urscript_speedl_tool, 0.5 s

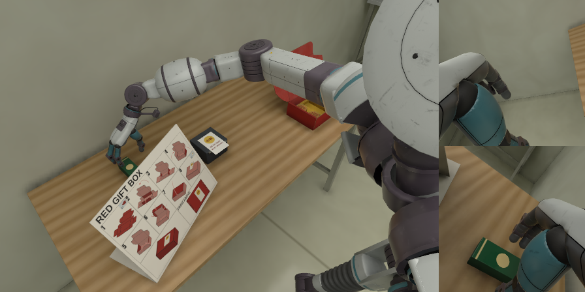R -382 821 747, 0 100 0, -70 0 -72, 78, tips 21 9 153, 30 107 155, 6 107 154. L -256 553 -40, -16 98 6, 92 17 -35, 50, tips 21 -10 153, 21 -106 155, 9 -54 92. Base. Camera 1697, -3 72 69, 100 4 0

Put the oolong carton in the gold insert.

speedl(in_tool([0.000, 0.040, 0.071, 0.00, -0.01, 0.03]), a=5) # right
rq_move(88) # right
set_thumb([0.000, 0.000, 0.000]) # right
set_index([0.000, 0.000, 0.000]) # right
set_middle([0.000, 0.000, 0.000]) # right
speedl(in_tool([0.000, 0.000, 0.000, 0.00, 0.00, 0.00]), a=5) # left
rq_move(148) # left
set_thumb([0.000, 0.000, 0.000]) # left
set_index([0.000, 0.000, 0.000]) # left
set_middle([0.000, 0.000, 0.000]) # left
set_base([0.000, 0.000, 0.000])
